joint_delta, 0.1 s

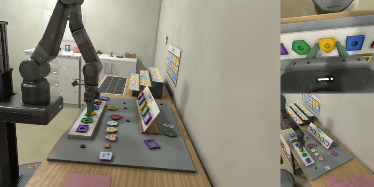R joints 6 34 117 0 29 -6, 385 -100 45, 0 0 -100, 0 100 0, 58. Torso joints 442. Base. Camera 597 -1148 487, 3 96 -29, 99 0 10

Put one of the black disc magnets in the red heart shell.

R496480493500527505475 B500500500
